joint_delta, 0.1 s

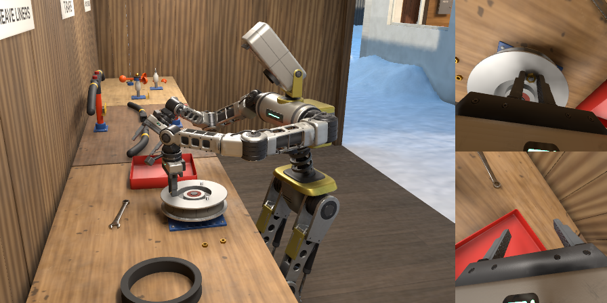R joints 34 54 -19 111 -132 78 -25, 541 -328 170, 71 5 -71, 59 -60 54, 88. L joints 86 7 -85 57 -95 91 -136, 548 28 106, 0 -1 -100, -10 -99 1, 25. Torso joints 421. Base. Camera 1026 1362 753, -44 -84 -33, -89 46 0

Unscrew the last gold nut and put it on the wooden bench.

L500500500500500500500483 B500500500
